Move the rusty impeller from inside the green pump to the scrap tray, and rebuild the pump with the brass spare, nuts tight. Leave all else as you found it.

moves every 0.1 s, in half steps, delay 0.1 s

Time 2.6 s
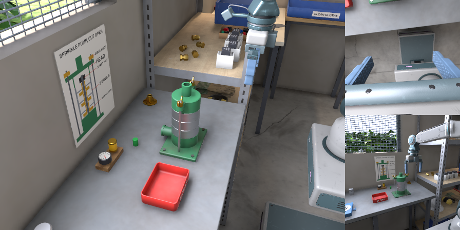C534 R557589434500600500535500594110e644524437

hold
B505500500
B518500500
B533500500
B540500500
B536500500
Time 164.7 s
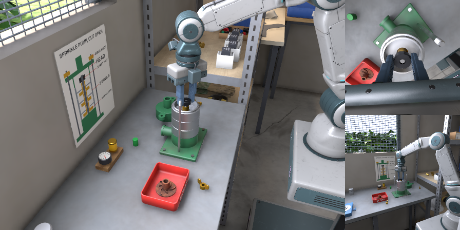C534 R513616441500600500593500536031e597532442

R501504502500624500500
R501504502500624500500
R501504502498622501500
R501504502498624501500
R501504502500618500500
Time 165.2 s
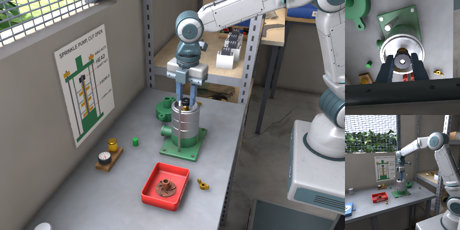C534 R513616441500600500576500435031e597532439

R501502502500588500500
R501502502500554500500
R501502502500536500500
R501502502500532500500
R501502502500532500500
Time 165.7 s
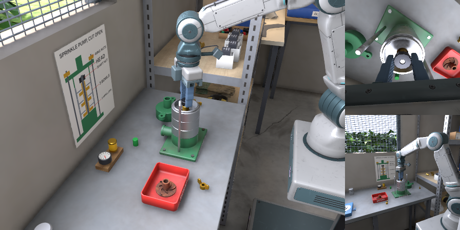C534 R513616441499600500525500403031e597533437

R501502502500532500500
R501504502499532498500e495504477
R501504502499526498500e495508458
R501502502500516500500
hold
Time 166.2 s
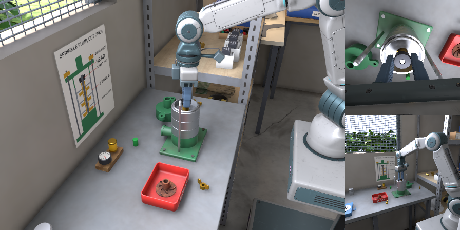C534 R513616441500600500500500400031e597533431

hold
R501502502502498499513
hold
R500502500
hold
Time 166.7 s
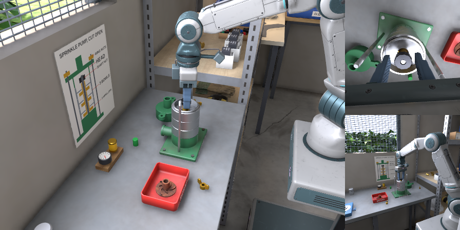C534 R513617441500600501499501400044e597534431

R500500500500498500500
R500500500500462500500
R500500500500416500500
R501500502500386500500
R500500500500378500500
R500500500500378500500
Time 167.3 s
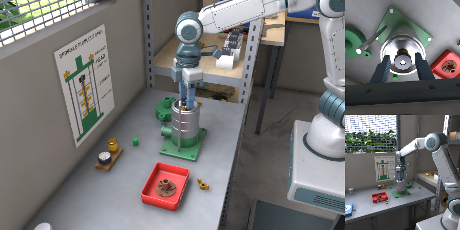C534 R513617441500600501554501416044e597533434

R500498500500378500500
R500498500500378500500
R500500500500376500500
R498500501500376500500
R498500501500378500500
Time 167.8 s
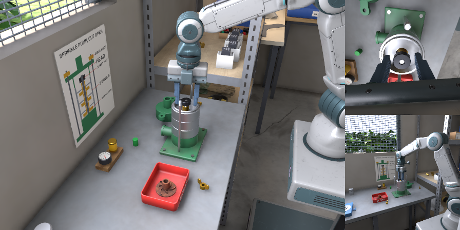C534 R513617441500600500600500508044e597533438

R500500500500378500500
R502500499502378499500
R500500500502378499500
R500500500500378500500
R500500500500378500500
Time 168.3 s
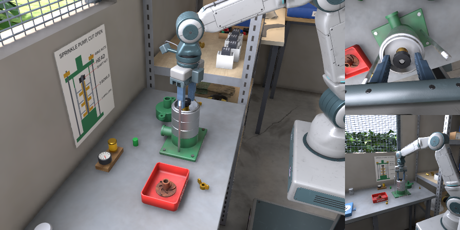C534 R513617441500600501541499591044e597533442

R500500500500378500500
R500500500500376500500
R500500500500376500500
R500500500500378500500
R500500500502378499500
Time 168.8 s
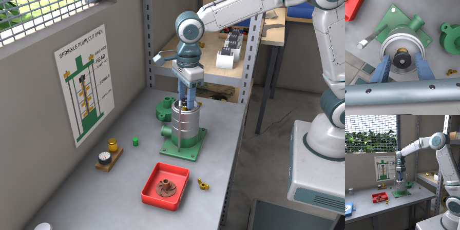C534 R513617441500600500439500579044e597533446

R500500500500378500500
R500500500500378500500
R500500500500378500500
R500500500500378500500
R500498500500378500500
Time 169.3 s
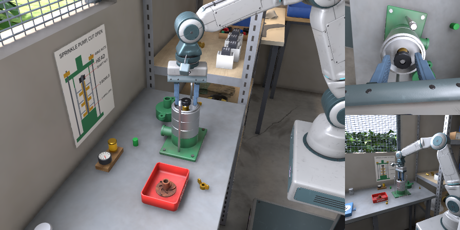C534 R513617441500600500401500484044e596533450

R501500502500378500500e502500511
R500500500501376502500
R499500498500378500500
R500500500500404500500
R499500503500436500500
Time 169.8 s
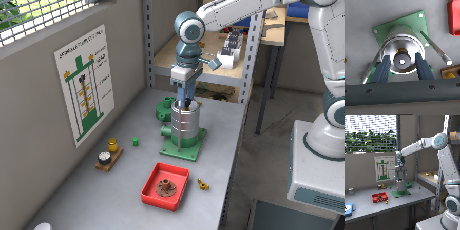C534 R513617441500600501466501406044e596534454

R500500500500456500500
R500500500500462500500
R500500500500464500500
R500500500500464500500e497506525
R501500502500470500500e494510544
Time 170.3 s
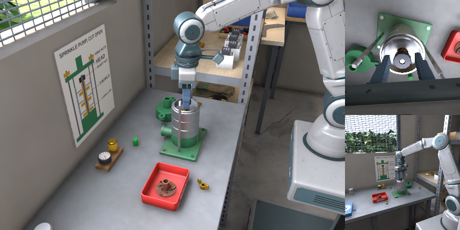C534 R513617441500600501504501400044e595534457

R499500503498482501500
hold
R502498496500500500500
hold
hold
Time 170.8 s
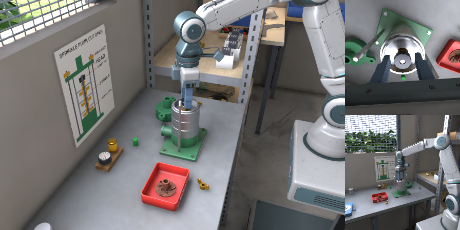C534 R513617441500600500515500401044e595535461

R500500500500500500460
R500500500500500500460
R498500501500500500469
hold
R498500501500522500500
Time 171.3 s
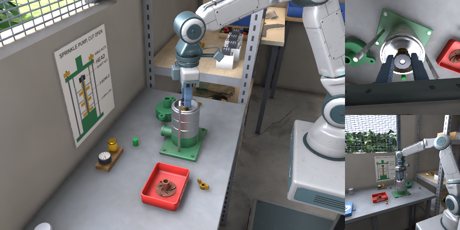C534 R513617441500600500515500401031e595535461

R498502501500566500500
R498502501500604500500
R498502501500620500500
R498502501500624500500
R498502501500624500500
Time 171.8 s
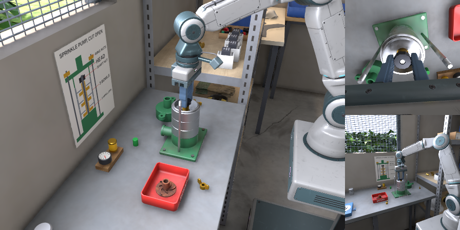C534 R513617441500600501438500422031e595534456

R498502501500624500500
R500502500500622500500
R500502500500622500500
R500502500500622500500
R500502500500624500500
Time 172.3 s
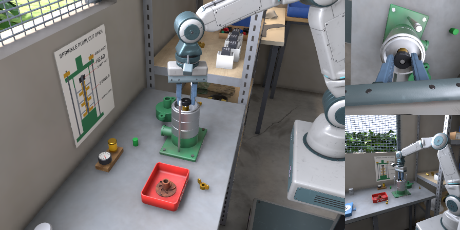C534 R513617441500600500402500518031e596533451

R500502500500624500500
R501502502500622500500
R501502502500622500500
R501502502500622500500
R501502502500624500500
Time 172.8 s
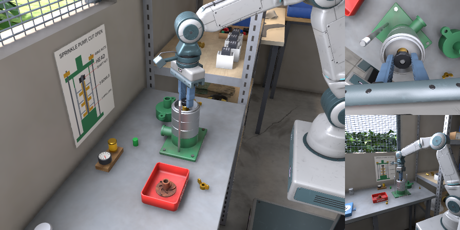C534 R513617441500600500469500595031e596533447

R501502502500624500500
R500502500500622500500
R500502500500622500500
R500502500500622500500
R500502500500624500500
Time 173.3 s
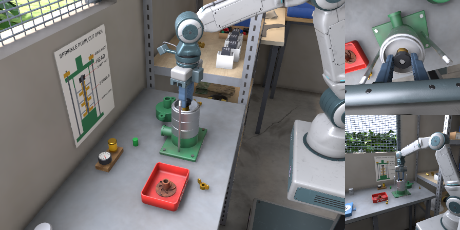C534 R513617441500600500569500573031e596533443

R500502500500622500500
R500502500500622500500
R500502500500622500500
R500502500500624500500
R500502500500624500500
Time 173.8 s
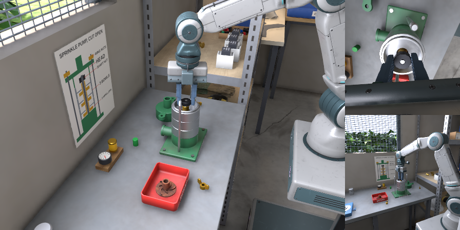C534 R513617441500600500597500474031e597533439

R500502500500622500500
R500502500500622500500
R500502500500608500500
R500502500500578500500
R500502500500550500500
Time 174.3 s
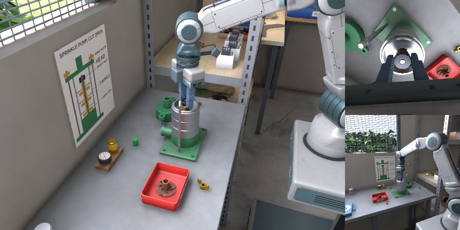C534 R513617441500600500536500407031e597533435

R500502500500538500500
R500502500500536500500
R500502500500538500500
R500502500500536500500e499504475
R500502500500524500500
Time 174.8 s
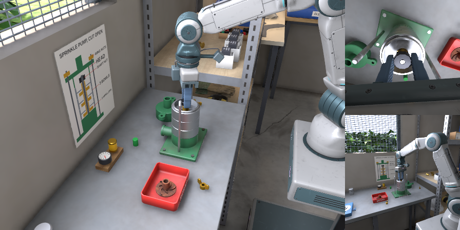C534 R513617441500600500503500400031e596533433

hold
hold
R500502500500500500513
hold
hold
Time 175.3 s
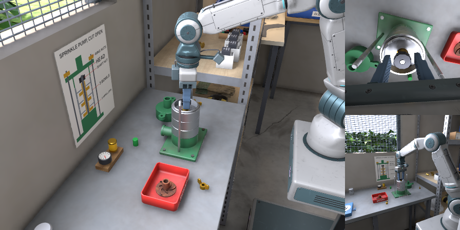C534 R513617441500600500498500400044e596534431

hold
R501498502500494500500
R498498501500456500500
R498500501500412500500
R500500500500384500500
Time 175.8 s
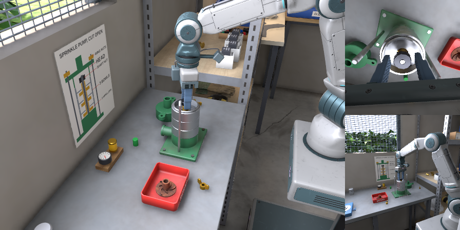C534 R513617441500600500528500404044e596533432

R502500499500378500500
R500500500500378500500
R500500500500378500500
R500500500500378500500
R500498500500378500500
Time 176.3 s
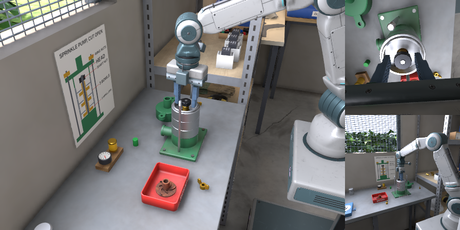C534 R513617441500600501598500478044e597533437

R500500500500378500500
R500500500500378500500
R501500502500378500500
R501500502500378500500
R500500500500378500500
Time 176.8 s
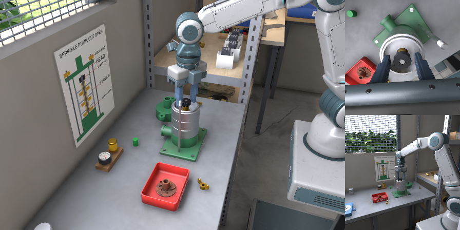C534 R513617441500600500566500575044e597533441

R500500500500378500500
R500500500500378500500
R500500500502378499500
R500500500502378499500e500502507
R500500500500378500500
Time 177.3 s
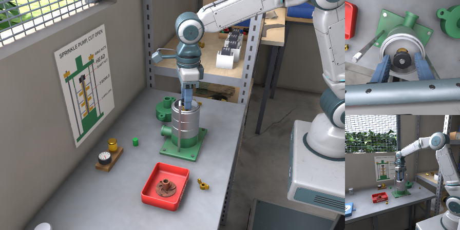C534 R513617441500600501466500594044e596533445

R500500500500378500500
R501500502500378500500
R500500500500378500500
R500500500500378500500
R500498500500378500500
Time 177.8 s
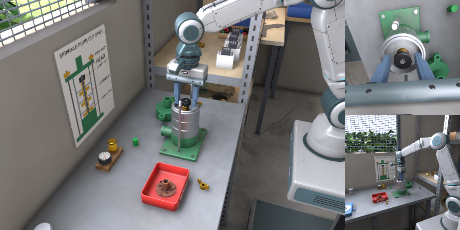C534 R513617441500600500401500516044e596533448

R500500500500378500500
R500500500500378500500
R500500500500378500500
R500500500500378500500
R500500500500380500500
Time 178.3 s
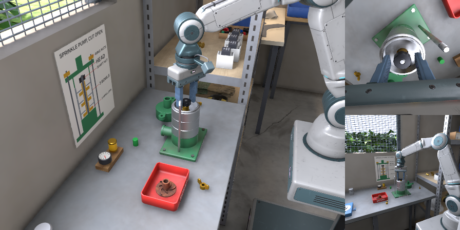C534 R513617441500600500439501421044e596534453

R501500502500404500500
R500498500498434501500
R500500500498452501500
R500500500500458500500
R500502500500458500500
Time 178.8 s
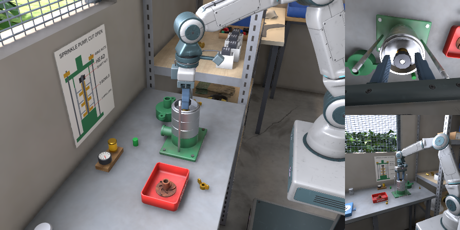C534 R513617441500600500496500400044e595534456

R500500500500464500500e498506527
R501500502500480500500
R499498503500494500500
hold
R501500497
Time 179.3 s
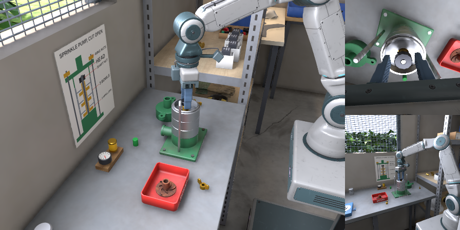C534 R513617441500600500513500401044e595535459

R501500502500500500460
R500500500500500500460
R500500500500500500462
hold
R500500500500518500500
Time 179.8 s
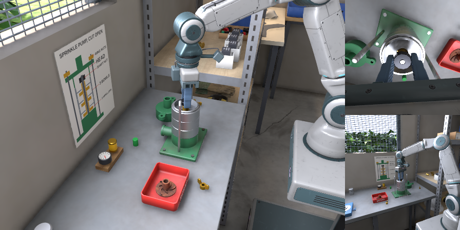C534 R513617441500600500513500401030e595535459

R500500500500562500500
R500500500500602500500
R500500500500618500500
R500500500500622500500
R500500500500622500500
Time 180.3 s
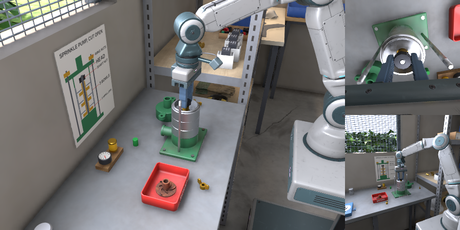C534 R513617441500600500438500422030e596534455

R500500500500622500500
R500500500500622500500
R500500500500622500500
R500500500500622500500
R500500500500622500500
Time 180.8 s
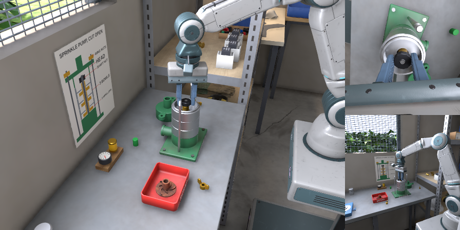C534 R513617441500600500401500517030e596533450

R501500502500622500500
R501500502500622500500
R501500502500624500500
R501500502500624500500
R500500500500622500500
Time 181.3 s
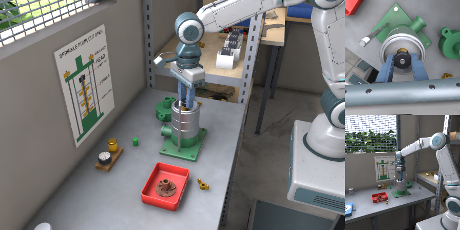C534 R513617441500600500468500595030e596533446

R500500500500622500500
R500500500500622500500
R500500500500622500500
R500500500500622500500
R500500500500622500500
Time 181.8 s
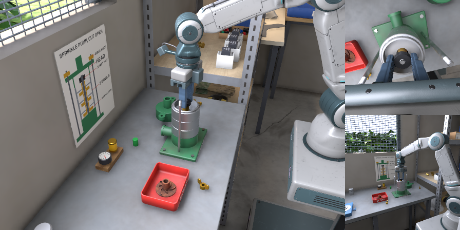C534 R513617441500600500567499574030e596533442

R501500502500622500500
R501500502500622500500
R501500502500622500500
R500500500500622500500
R500500500501622502500
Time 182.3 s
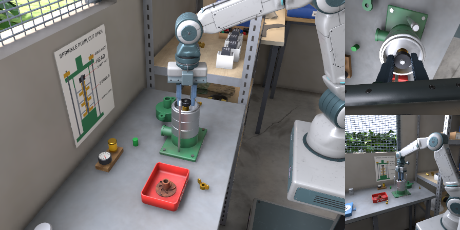C534 R513617441501600500597500477030e596533438

R500500500501624502500
R500500500501624502500
R500500500501612502500
R500500500501586502500
R501500502500564500500
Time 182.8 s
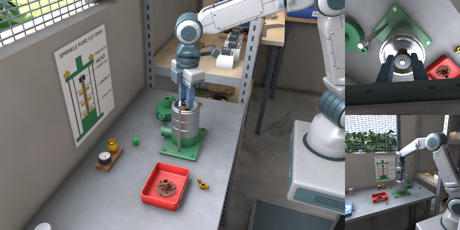C534 R513617441500600500536500407030e597533434

R501500502500554500500
R500500500500554500500
R500500500500544500500e499502475
R500500500500524500500
hold
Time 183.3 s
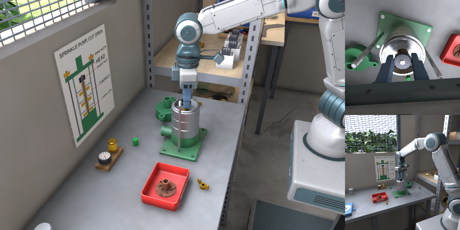C534 R513617441500600500500500400031e596534431

hold
R500500500500502500515
R500496500
R501478502
R499456503500494500500
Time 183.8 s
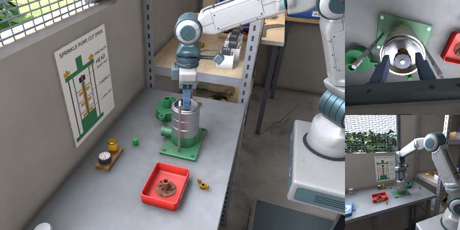C534 R513616441500600500499500400046e597533431

R497432511500466500500
R491422524502434499500
R485432544500410500500
R479452560500400500503
R475474570500396500500
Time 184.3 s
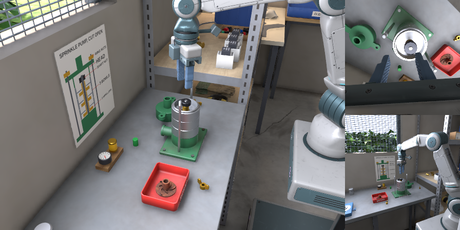C534 R510600449500600500553500415049e596533436

R475490570500396500500
R474504568500396500500
R476514567502396499500
R476522564502394499500
R477530561500394500500e469520529
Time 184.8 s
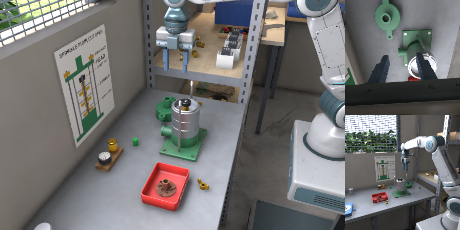C534 R504601466500600501600500490049e589537444

R479540558500396500500
R482548554500396500500
R484558546500396500500
R486568542500396500500
R489582528500398500500
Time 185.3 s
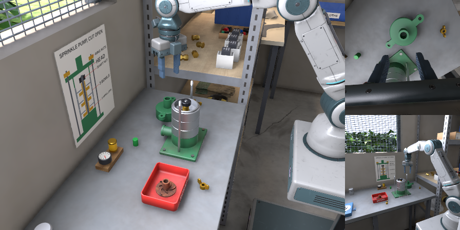C534 R499614479500600500569500573049e582542453

R493588519500408500500
R498578508500442500500
R499560503
R500532500
hold
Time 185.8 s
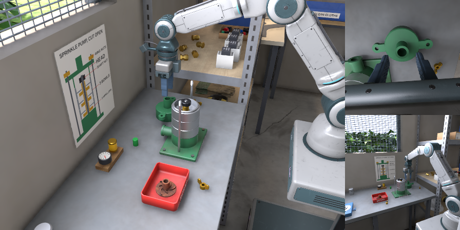C534 R498631481500600500531500595049e578545457

R500500500
hold
R500502500
R500514500
R500530500
R500544500
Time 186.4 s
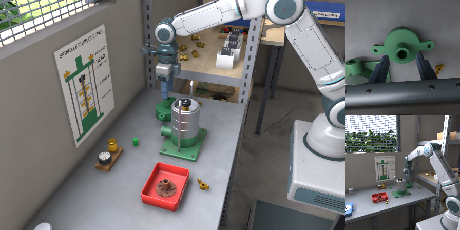C534 R498634481500600500532500595049e577546457

R500550500
R500544500
R500532500
hold
R500504500
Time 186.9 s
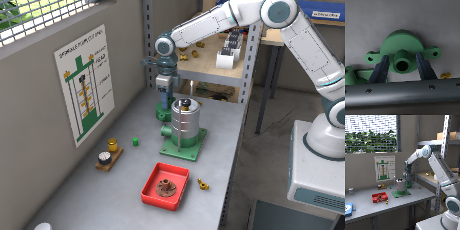C534 R498643481500600500532500595049e574548458

hold
R500500500500500500460
R500500500500500500460
R500500500500500500460
R500500500500500500490
R500500500500500500490
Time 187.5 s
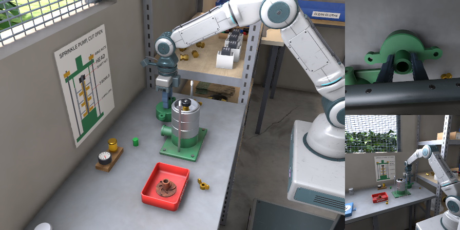C534 R498643481500600500532500595030e574548458

R500500500500500500490
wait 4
R500478500
R500454500
R500420500
R502398499
R501386497
R503384493
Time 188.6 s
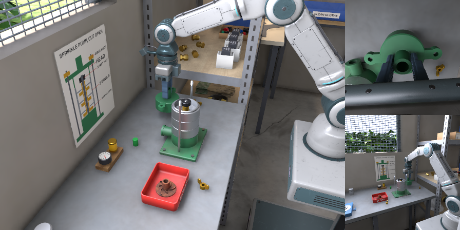C534 R498627481500600500532500595030e579544456

R506388487
R510390478
R512392467
R516398454
R521410440
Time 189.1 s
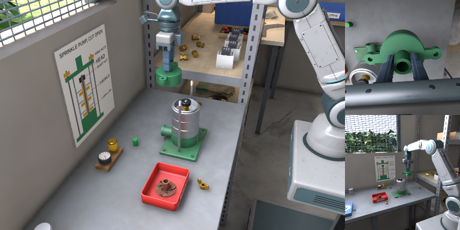C534 R500599476500600500532500595030e585539453

R529424425
R532444412
R536464402
R537490400
R537508404
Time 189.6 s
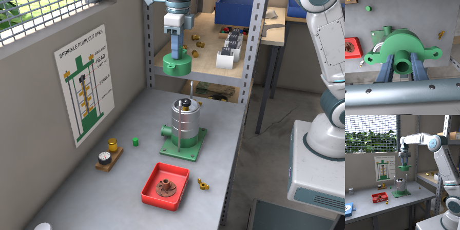C534 R507585455500600500532499595030e596533445

R529522425
R519526451
R508518479
hold
hold
